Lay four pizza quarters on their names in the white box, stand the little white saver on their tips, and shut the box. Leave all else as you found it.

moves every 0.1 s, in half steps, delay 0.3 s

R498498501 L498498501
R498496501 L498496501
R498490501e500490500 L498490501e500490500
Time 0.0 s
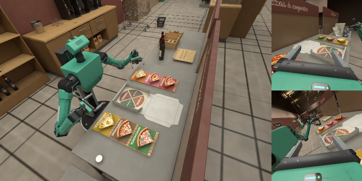C545 R411693429557507582576533444110e319758397 L496695536514507401403522488110e435755633

R498480501e501482502 L498480501e500480500
R496472502e501472502 L498470501e499472498
R496464502e500464500 L498462501e499464498
R498454501e501456497 L498454501e502456499
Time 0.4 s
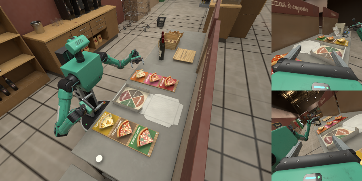C545 R411692429557507582576533444110e319758397 L496694536514507401403522488110e435754633

R498446501e504452494 L496448502e505452502
R498446501e505452493 L498446501e508452503
R498454501e503456496 L498452501e504456500
R498458501e500458500 L498458501e500458500
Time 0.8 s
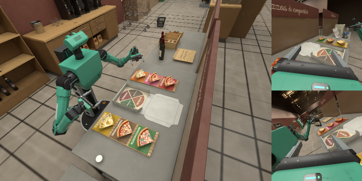C545 R411683429557507582576533444110e320750397 L496685536514507401403522488110e436747633

R498458501e500458500 L498458501e500458500
R498456501e502458499 L498456501e502458499
R498458501e500458500 L498458501e501460497
R497456499e500458500 L498456501e500458500
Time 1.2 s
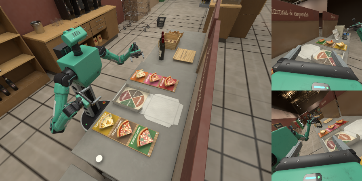C545 R411673429557507582576533444110e320740396 L496675536514507401403522488110e436737634

R497454499e502456499 L496454502e502456499
R498456501e502458499 L496456500e500458500
R496456502e502458499 L497456499e502458499
R496458502e500460500 L498458501e502458499
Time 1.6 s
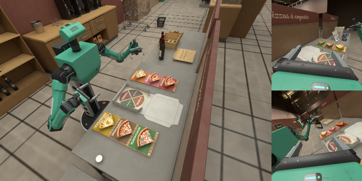C545 R411664429557507582576533444110e320731396 L496666537514507401403522488110e436728634

R498460501e501460502 L498458501e500460500
R498458501e500458500 L498458501e500458500
R498456501e502456499 L498456501e502458499
R498456501e502458499 L496456502e502458499
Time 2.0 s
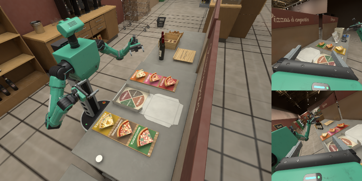C545 R411655429557507582576533444110e320722396 L496657536514507401403522488110e437719634

R498456501e502458499 L496456502e502458499
R498458501e500460500 L498458501e500460500
R496458502e500458500 L498458501e502458499
R496458502e501460502 L498458501e502460499
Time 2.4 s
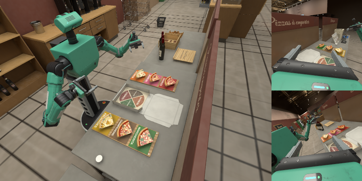C545 R411646429557507582576533444110e320713396 L496648536514507401403522488110e437710634

R498458501e500460500 L498458501e502458499
R498458501e500458500 L498458501e502458499
R498460501e501460502 L496458502e499460498
R496464502e498462505 L496464502e496464497
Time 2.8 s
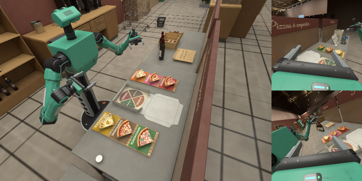C545 R411637429557507582576533444110e320704396 L496639536514507401403522488110e437701634

R496472500e496468509 L498472501e492468497
R497482499e498480505 L498482501e495480498
R498492501
hold
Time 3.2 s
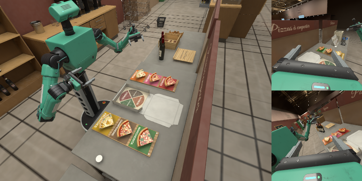C545 R411630429557507582576533444110e320696396 L496631536514507401403522488110e436693634

hold
hold
hold
B501500500
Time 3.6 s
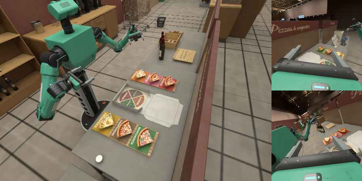C545 R411628429557507582576533444110e319693397 L496630536514507401403522488110e435690633

B509503500
B523507500
B536511500
B542513500
B540512500
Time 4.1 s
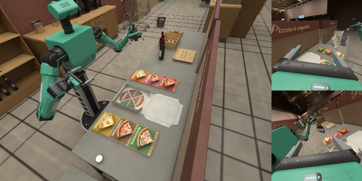C545 R412628429557507582576532444110e321693397 L496629536514507401403522488110e437690633

B530509500
B514504500
hold
hold
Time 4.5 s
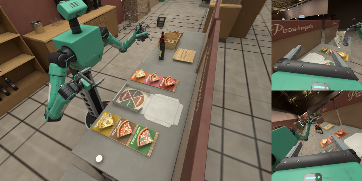C545 R431629425557507582576533444110e337693394 L515630533514507401403521488110e453690630

hold
hold
hold
hold
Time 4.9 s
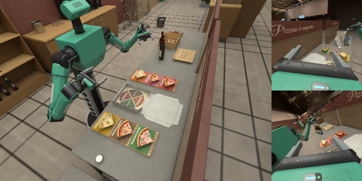C545 R431628426557507582576532444110e340693394 L516629533514507401403522488110e456690630

hold
hold
hold
hold
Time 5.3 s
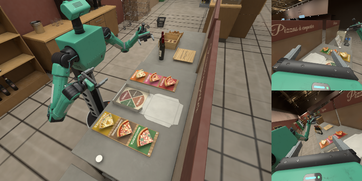C545 R434628425557507582576533444110e341693393 L518630532514507401403522488110e457690630

hold
L503500501501498497500
L509500500501496493500
L517500498502494486500
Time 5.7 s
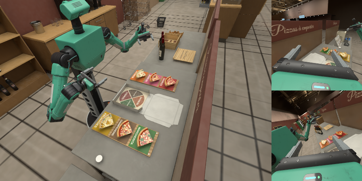C545 R433628425557507582576533444110e341693393 L517630533514507401403522488110e457690630

L528502497503490480500
L538504496507486474500e511494499
L547504496508484467500e513492500
L555504497510482462500e514494497
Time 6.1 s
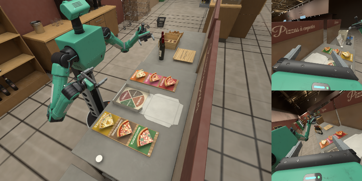C545 R433628425557507582576533444110e341693393 L520630532517507402405527485110e457690629

L560504499513480455500e517494494
L566504498519478448500e519494493
L571502498522476442500e521494492
L574502501527474437500e521492492
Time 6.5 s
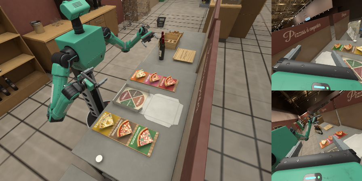C545 R433628425557507582576533444110e341693393 L530631531530507405416549477110e460689628

L575498502530472431500e521492494
L574494505536472426500
L572490504543472420500
L568486502550470417500
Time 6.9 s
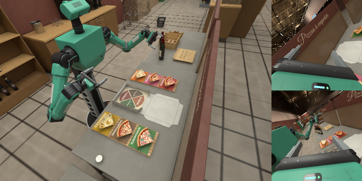C545 R433628425557507582576533444110e341693393 L546632531548505412448582476110e464688627

L560482499554470412500
L552476496560470407500
L545474491566470404500
L534474483571470401500
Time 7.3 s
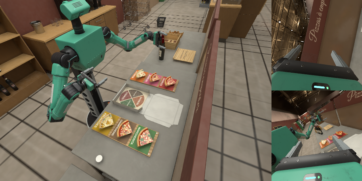C545 R433628425557507582576533444110e341693393 L562631531566496425506600501110e469685625

L522474473577470399500
L510478466579472395500
L498484456583474393500
L489494447584474391500
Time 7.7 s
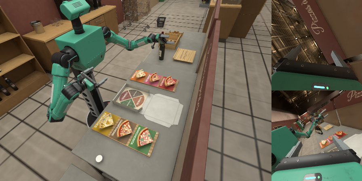C545 R433628425557507582576533444110e341693393 L572626529573479435562561550110e475682624

L480504438585476388500
L473520433586480387500
L468536431584484386500
L464556433584490386500e523476493
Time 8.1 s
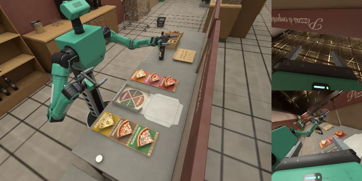C545 R433628425557507582576533444110e341693393 L573623520563464431560468573110e481678622

L464574438582496387500e525472496
L466588446582500387500e524472495
L471602456578506389500e521476494
L478614469577514391500
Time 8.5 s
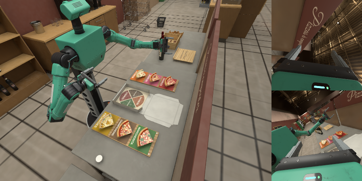C545 R433628425557507582576533444110e341693393 L567631505542467415493406533110e485674619

L483622484574520398500
L491626500574524402500
L497626517571528410500
L505622531570532417500
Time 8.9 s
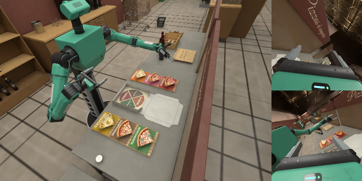C545 R433628425557507582576533444110e341693393 L562652495522496403423438485110e490669619

L511616544568534425500
L515606553565536434500
L520596562561538443500
L523582567558536451500
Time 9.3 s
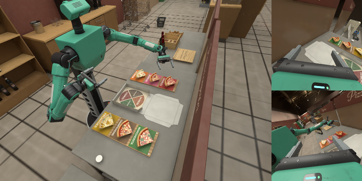C545 R433628425557507582576533444110e341693393 L561680497513536408401510489110e493664618

L524570569554534457500e510488493
L524558569551532463500e508492494
L522548565545530470500e508492494
L522538561539526476500e508492494
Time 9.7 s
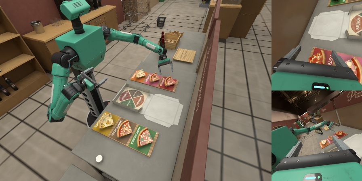C545 R433628425557507582576533444110e341693393 L566701509515568428417548529110e495660618

L519528551533522481500
L513522543529518486500
L511514535521512489500
L507508523514508493500
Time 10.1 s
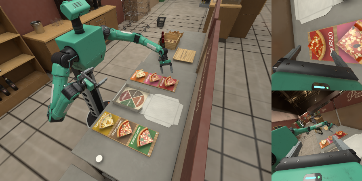C545 R433628425557507582576533444110e341693393 L571712523519585451439550562110e497658618

L503502514507504496500
L498500505504502498500
hold
hold
